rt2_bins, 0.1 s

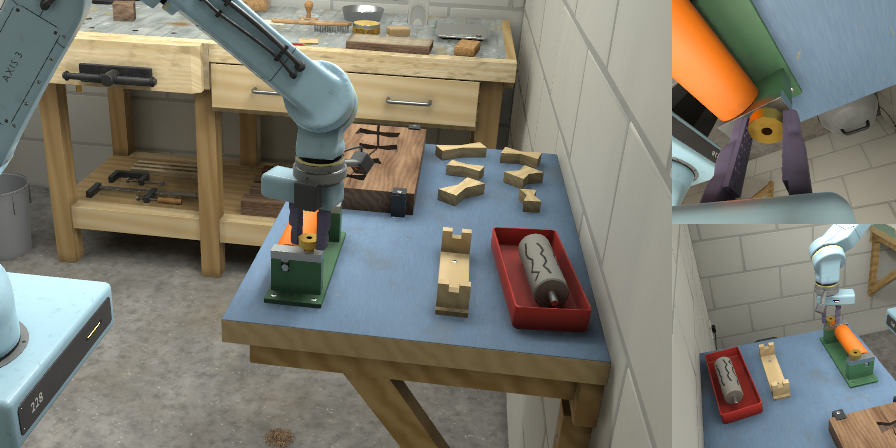R 525 119 91, 0 1 -100, 96 -29 0, 27. Camera 684 -867 571, -12 90 -42, 99 15 3

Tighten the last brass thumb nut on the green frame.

0 127 126 128 129 129 85 255
